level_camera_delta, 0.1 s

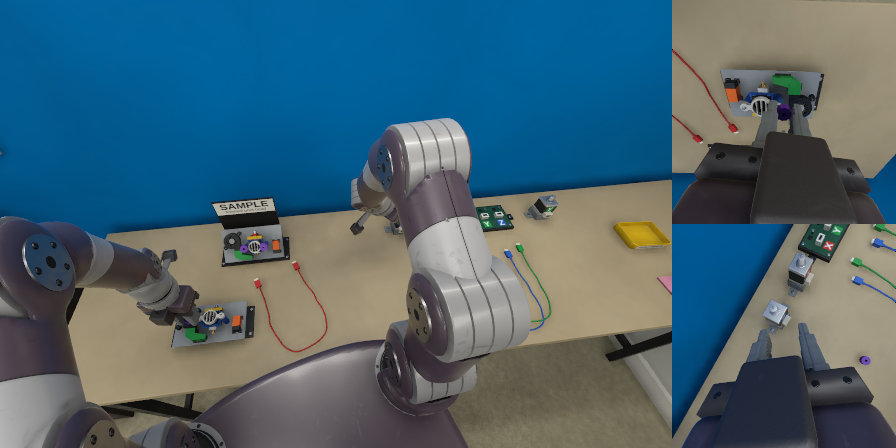R 169 617 516, 47 78 42, 70 -4 -71, 41. L -342 667 239, 1 100 -1, -100 1 3, 21. Base. Camera 776, 0 79 61, 100 0 0

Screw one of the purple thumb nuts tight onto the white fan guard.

R500500500 L508505513501488500479 B500500500
